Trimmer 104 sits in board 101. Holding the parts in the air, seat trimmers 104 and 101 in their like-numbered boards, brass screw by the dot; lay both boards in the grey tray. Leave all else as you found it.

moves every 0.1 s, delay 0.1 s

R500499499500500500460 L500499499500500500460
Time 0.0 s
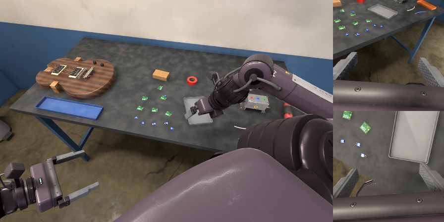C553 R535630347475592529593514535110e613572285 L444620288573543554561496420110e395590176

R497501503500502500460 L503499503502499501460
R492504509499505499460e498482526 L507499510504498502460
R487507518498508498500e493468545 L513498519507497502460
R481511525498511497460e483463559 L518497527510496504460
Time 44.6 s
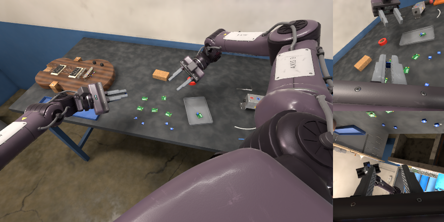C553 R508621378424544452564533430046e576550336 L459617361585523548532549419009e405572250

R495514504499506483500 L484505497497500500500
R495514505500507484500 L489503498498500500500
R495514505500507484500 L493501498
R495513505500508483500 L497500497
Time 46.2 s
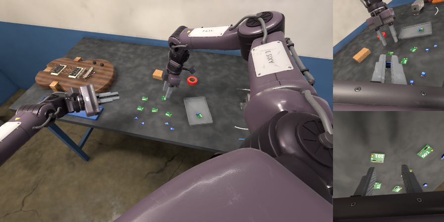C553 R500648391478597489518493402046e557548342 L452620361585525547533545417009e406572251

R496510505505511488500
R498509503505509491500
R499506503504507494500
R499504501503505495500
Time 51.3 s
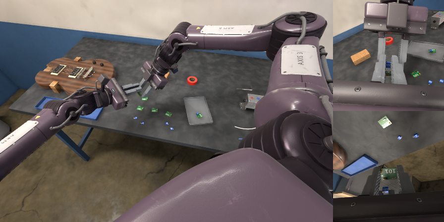C553 R473624368442580485556527422029e575546336 L474613368573527562557527422009e406574250

Re495496502 Le503502501
hold
hold
L500498499
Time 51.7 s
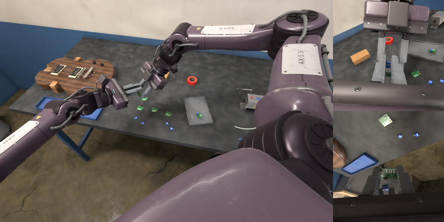C553 R473624368441580485556527422029e574545336 L474614368573527562557527422009e407575250

hold
hold
R500499499500499500500
hold
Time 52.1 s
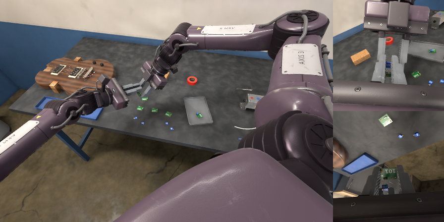C553 R473624368441580485556527422029e574545336 L474613368573527562556527422009e407575250

hold
hold
L500500499
L500502500501500501500
hold
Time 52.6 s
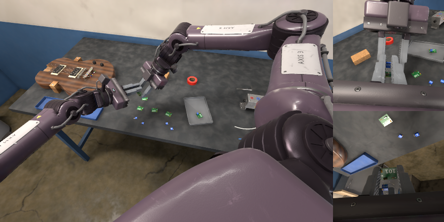C553 R473624369441580485557527422029e574545336 L474614368573527562556527422009e407575250

L500501499
hold
hold
L500499498
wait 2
L499500498
L499501498500499500500
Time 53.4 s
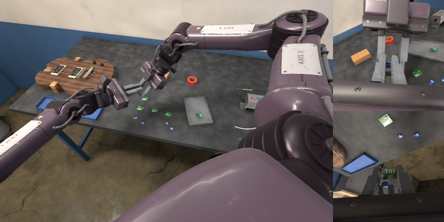C553 R473624368441580485557527422029e574545336 L474615368573527562556528422009e407575250

L499501498
L499500498
L499500498
L499501498
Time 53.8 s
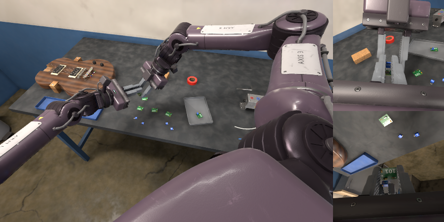C553 R473624369441580485557527422029e574545336 L474615368573527563557528423009e407576250

L499501498
L498501498
hold
L499501498500500501500
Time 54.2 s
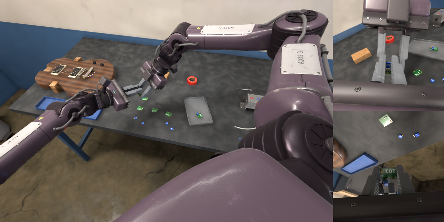C553 R473624369441580485557527422029e574545336 L473616368573527563557528422009e407576250

L499500498
hold
L499500498
L498501498
L497503497
L496505497
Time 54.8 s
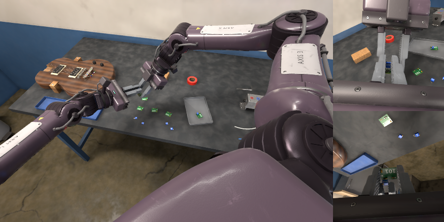C553 R473624368442580485557527422029e574545337 L473616368573527563556528422009e407576250

L495506497
L495506498
L495506498
L495505498
